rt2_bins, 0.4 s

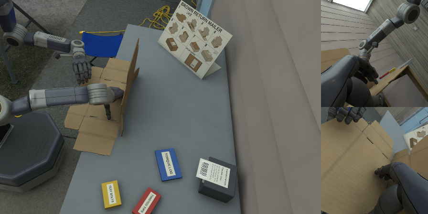R 631 -43 834, 15 2 -99, 4 100 3, 96, tips 14 -14 122, 21 105 124, 4 105 125, -12 107 122, -28 104 103. L 457 53 838, 37 -78 -50, -22 46 -86, 36, tips 15 -21 124, 21 -72 125, 4 -72 126, -12 -72 122, -28 -75 109. Base. Camera 793 -675 1663, 4 63 -77, 98 12 15

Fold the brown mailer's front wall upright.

0 128 128 128 128 128 128 0 128 129 128 127 129 127 128 129 128 128 128 128 128 128 128 138 126 149 149 135 145 187 128 127 128 128 128 128 128 128 128 128 128 128 128 128 128 128 128 128
